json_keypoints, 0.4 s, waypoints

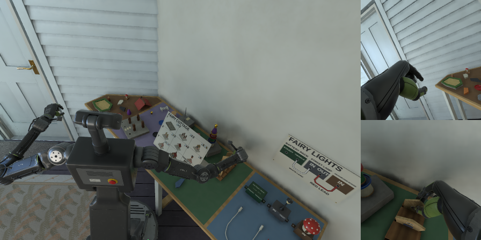R 319 -777 906, 25 24 -94, 70 -71 0, 10, tips 15 35 125, 24 60 126, 6 60 125, -10 40 66, -21 39 60. L 446 411 1126, 66 -13 -74, -74 -27 -62, 7, tips 15 -31 124, 15 -63 126, 6 -43 74, -10 -40 66, -22 -39 59. Base. Camera -571 -314 2102, 71 -5 -70, 1 -100 7
{"right": {"points": [289.5, -805.7, 1018.9, 308.6, -766.1, 906.2, 329.6, -787.2, 906.3], "thumb": [14.9, 34.9, 124.6], "index": [23.6, 59.6, 125.7], "middle": [6.2, 59.9, 125.3], "ring": [-9.9, 40.1, 66.1], "little": [-21.5, 39.2, 59.8]}, "left": {"points": [366.3, 426.6, 1215.0, 435.7, 407.5, 1118.1, 455.9, 414.8, 1134.9], "thumb": [15.2, -30.8, 124.0], "index": [15.5, -63.0, 125.7], "middle": [6.3, -43.2, 74.1], "ring": [-10.0, -40.1, 66.2], "little": [-21.7, -39.1, 59.3]}, "base": [0.0, 0.0, 0.000]}

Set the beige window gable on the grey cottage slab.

{"right": {"points": [290.6, -807.8, 1019.1, 312.7, -770.6, 906.7, 327.0, -784.7, 906.6], "thumb": [14.8, 42.1, 124.7], "index": [23.7, 52.7, 125.5], "middle": [6.2, 53.2, 125.3], "ring": [-9.9, 40.1, 66.3], "little": [-21.5, 39.1, 59.4]}, "left": {"points": [366.0, 426.2, 1214.9, 435.5, 406.9, 1118.0, 455.4, 414.2, 1134.6], "thumb": [15.3, -30.6, 123.8], "index": [15.9, -63.5, 124.8], "middle": [6.3, -43.2, 74.2], "ring": [-10.0, -40.2, 66.4], "little": [-21.4, -38.8, 58.7]}, "base": [0.1, -0.5, 0.000]}
